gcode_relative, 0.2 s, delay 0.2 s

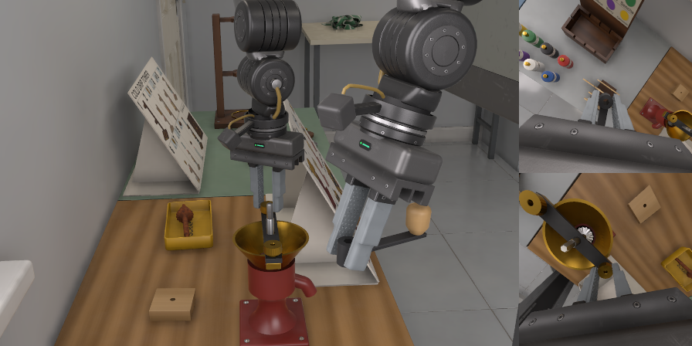R 461 -93 195, 0 0 -100, 74 -67 0, 25. L 477 296 317, 35 7 -94, 19 -98 0, 23. Base. Camera 683 793 618, -21 -90 -38, -97 24 -3

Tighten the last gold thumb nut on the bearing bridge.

T1 G91 G1 X0.0 Y0.0 Z0.0 A0.0 B0.0 C-25.4 S0.0
T2 G91 G1 X0.0 Y0.0 Z0.0 A0.0 B0.0 C0.0 S0.0
